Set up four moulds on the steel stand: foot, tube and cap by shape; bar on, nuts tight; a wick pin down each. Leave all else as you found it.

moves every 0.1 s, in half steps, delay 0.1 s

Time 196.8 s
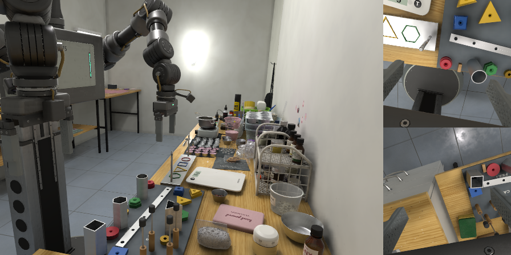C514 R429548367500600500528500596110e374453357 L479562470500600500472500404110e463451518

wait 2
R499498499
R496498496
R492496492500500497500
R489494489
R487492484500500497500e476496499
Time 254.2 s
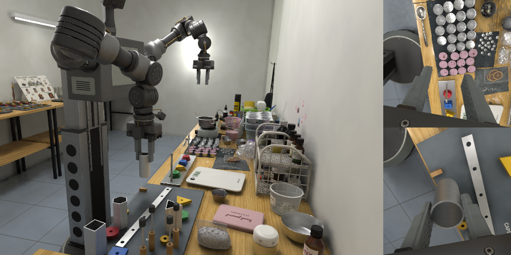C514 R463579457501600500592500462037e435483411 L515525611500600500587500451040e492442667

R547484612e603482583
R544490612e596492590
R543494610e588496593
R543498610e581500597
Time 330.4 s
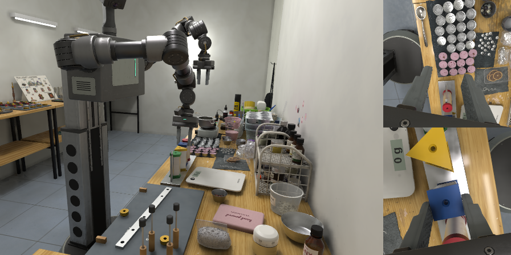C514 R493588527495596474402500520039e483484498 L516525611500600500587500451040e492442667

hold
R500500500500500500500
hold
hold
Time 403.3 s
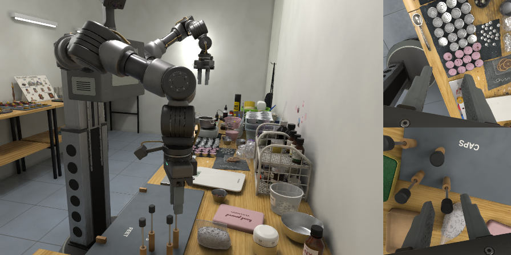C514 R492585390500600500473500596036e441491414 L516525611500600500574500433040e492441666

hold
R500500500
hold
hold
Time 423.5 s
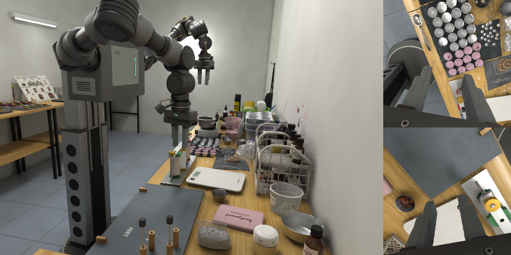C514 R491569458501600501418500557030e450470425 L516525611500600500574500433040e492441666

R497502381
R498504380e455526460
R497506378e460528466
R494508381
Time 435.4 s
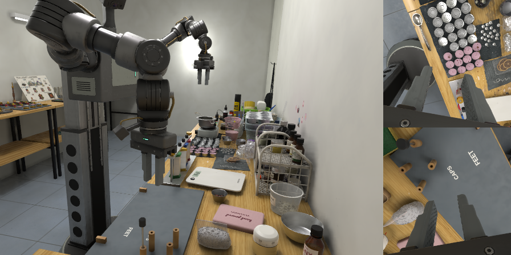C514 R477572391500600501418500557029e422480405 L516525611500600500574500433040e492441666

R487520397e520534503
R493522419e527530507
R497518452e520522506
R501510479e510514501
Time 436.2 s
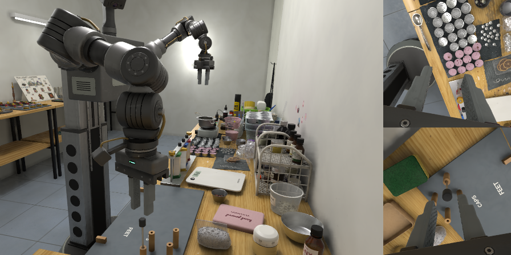C514 R475577373500600500418500557029e427487407 L516525611500600500574500433040e492441666

R500520500
R500538500499500501500
R499542501e506534503
R500536500
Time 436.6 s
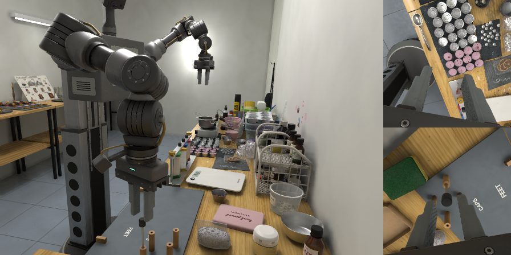C514 R475582373499600500418500557029e427489407 L516525611500600500574500433040e492441666

R500522500
hold
R501498501
hold
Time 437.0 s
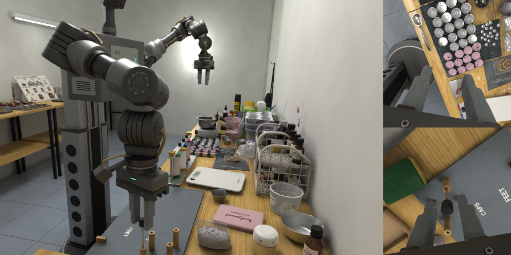C514 R475585373499600500418500557029e428493407 L516525611500600500574500433040e492441666

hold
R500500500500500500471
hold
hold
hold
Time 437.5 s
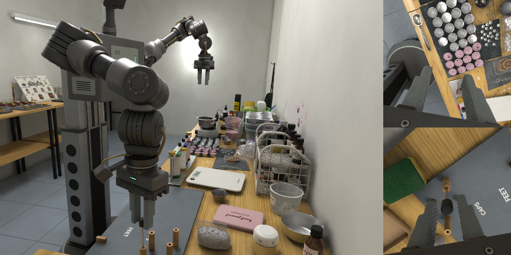C514 R475585373499600500418500557015e428493407 L516525611500600500574500433040e492441666

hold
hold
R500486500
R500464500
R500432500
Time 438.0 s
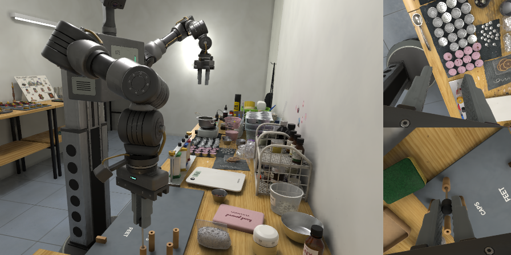C514 R475585374499600500418500557014e428492407 L516525610500600500574500433040e492441666

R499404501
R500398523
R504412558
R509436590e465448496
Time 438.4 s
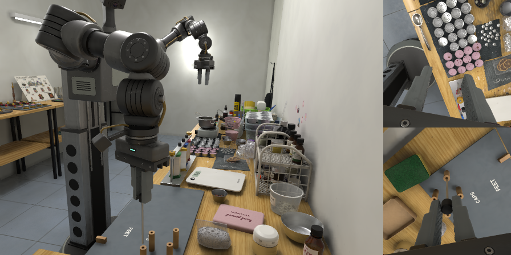C514 R475568375500600500418500557015e425483406 L516525611500600500574500433040e492441666

R510452606e475452500
R510464615e484456504
R510472617e496464507
R510476617e506464511
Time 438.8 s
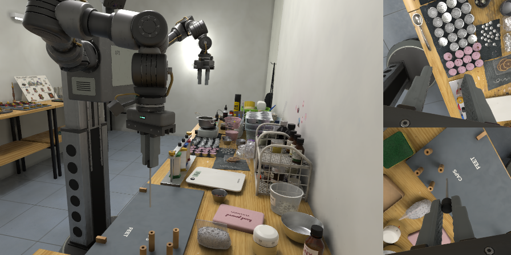C514 R477556398500600499418500557014e419472406 L516525611500600500574500433040e492441666

R511480616e518468516
R513482617e524468518
R513484620
R512484622
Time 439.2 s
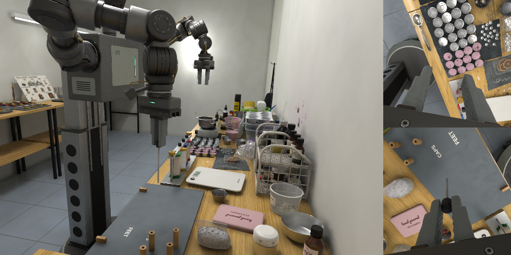C514 R479552418500600499418500557014e422467408 L516525611500600500574500433040e492441666

R512486622e548468534
R512490619e552462541
R512492622e557466545
R512494622
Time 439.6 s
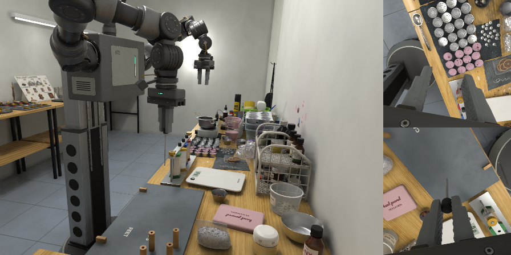C514 R481549442500600499418500557014e431460415 L516525610500600500574500433040e492441666

R512494622
R512496619
R512500619504500501500
R510506620e571492571
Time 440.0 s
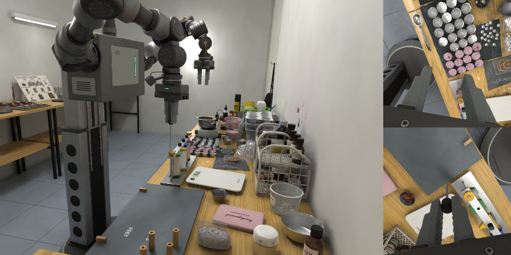C514 R484548469499600499418500557014e447457429 L516525611500600500574500433040e492441666

R510512617
R509522602
R506534571
R504532535
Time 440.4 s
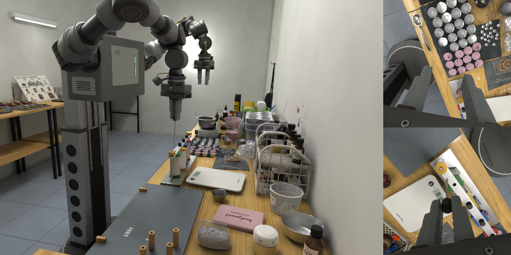C514 R486551491499600500418499557014e460458442 L516525611500600500574500433040e492441666

R501518513
R500504500
R499500499
hold
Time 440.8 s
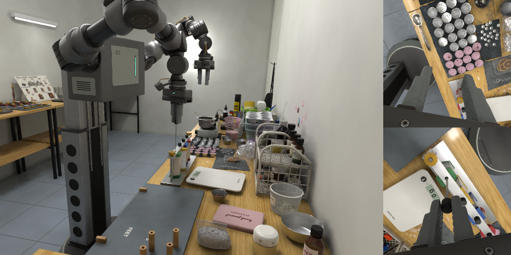C514 R486555494499600501418499557014e462460443 L516525610500600500574500433040e492441666

hold
R500502500500500497500
R500506500
R499510499500500497500
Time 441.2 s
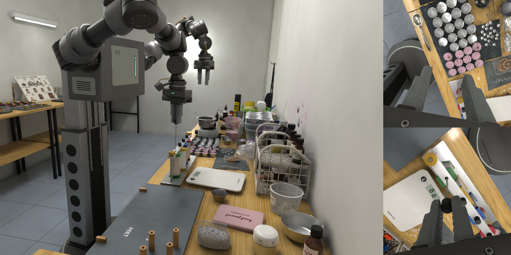C514 R486555494500600501418500557014e462460443 L516525611500600500574500433040e492441666

R500512500
R500514500
R500520500
R500528500
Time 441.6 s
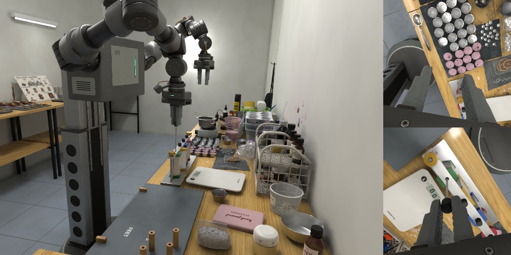C514 R486557494501600501418500557014e462462443 L516525611500600500574500433040e492441666

R500536500
R500542500
R500550500e513532501
R500552500
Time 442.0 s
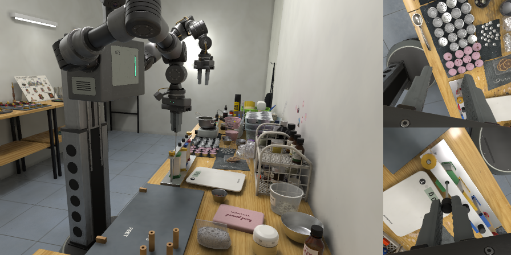C514 R486565494501600501418500557014e465469443 L516525611500600500574500433040e492441666

R499552501
R500548500
R500542500501500499500
R499536499
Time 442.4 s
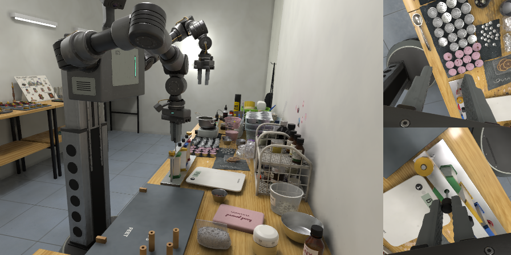C514 R486575494501600501418500557014e467475444 L516525611500600500574500433040e492441666

R499530499
R500524500
R500520500
R500516500
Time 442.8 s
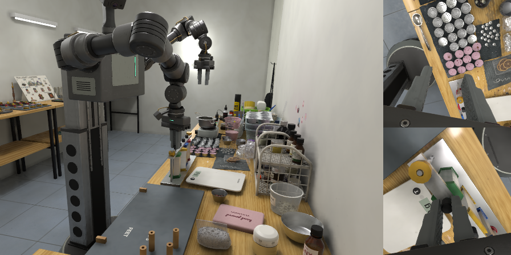C514 R486581494501600501418500557014e468480443 L516525611500600500574500433040e492441666

R500510500
hold
hold
hold
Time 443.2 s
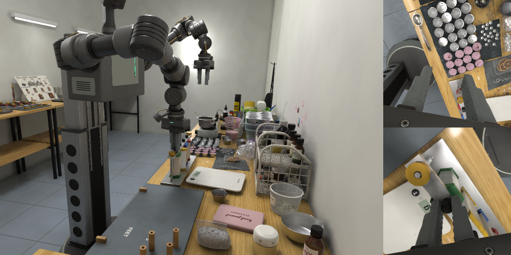C514 R486583494501600501418500557014e468482443 L516525611500600500574500433040e492441666

R500486500
R500466500e494468500
R500434500e489442503
R499414501
R499402501
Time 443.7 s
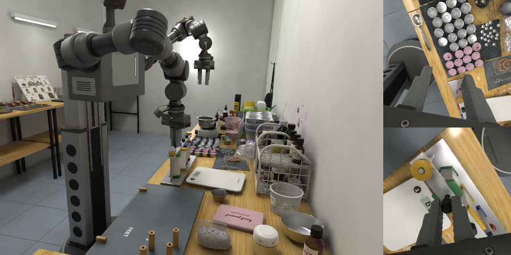C514 R486576494501600501418500557014e467476443 L516525610500600500574501433040e492441666

R499404501
R501422499
R503446500499500501500
R503474500
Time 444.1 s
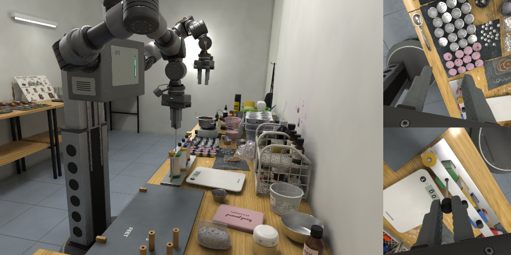C514 R486557494501600501418500557014e462461443 L516525611500600500574500433040e492441666

hold
hold
hold
R497502500
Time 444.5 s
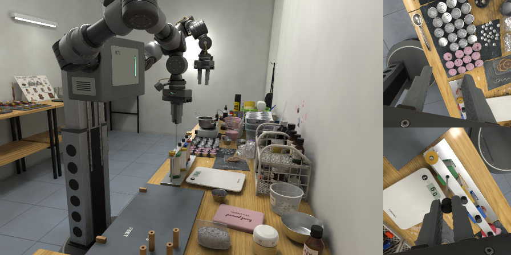C514 R486555494501600501418500557014e462460443 L516525611500600500574500433040e492441666

R496504499
R497504500503500500500
hold
R500500500500500500500
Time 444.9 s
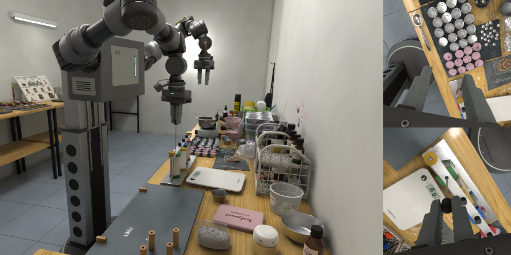C514 R486555494501600502418500557014e461461442 L516525611500600500574500433040e492441666

hold
hold
R500502500
hold
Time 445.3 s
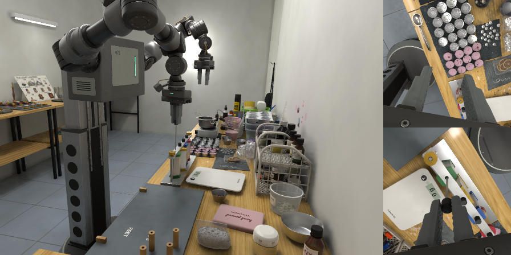C514 R486555494501600501418500557014e462461442 L516525611500600500574500433040e492441666

R500504497
R499504499
R500510500
R500518500
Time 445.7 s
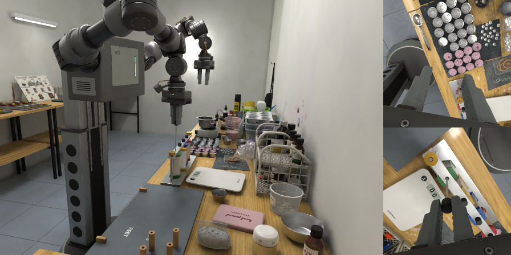C514 R486556494501600501418500557014e462462442 L516525611500600500574500433040e492441666

R500528500e508514503
R500536500
R500542500
R500550500
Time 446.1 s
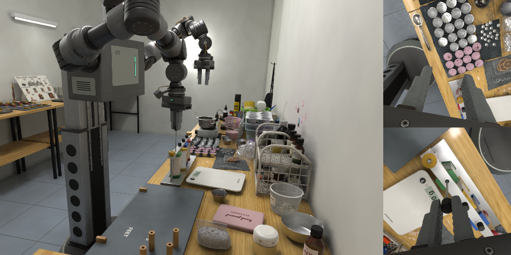C514 R486562494501600501418500557014e463464443 L516525611500600500574500433040e492441666

R499554501
R500552500
R500548500
R499542499
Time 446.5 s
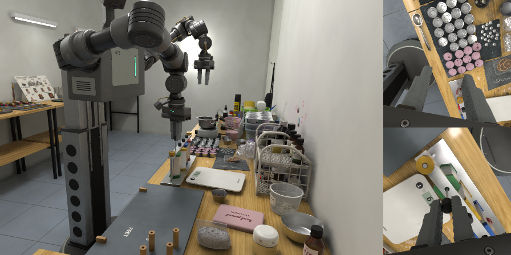C514 R486574494501600501418500557014e467475443 L516525611500600500574500433040e492441666

R500536500
R500528500
R500524500
R500520500e504510504
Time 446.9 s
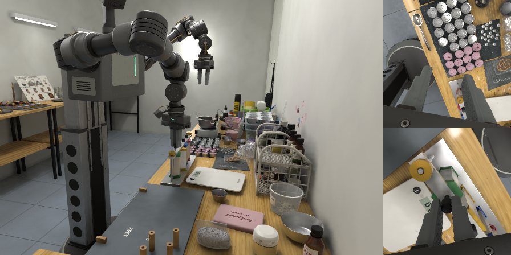C514 R486580494501600501418500557014e468479443 L516525611500600500574500433040e492441666

R500516500
R500510500
hold
hold
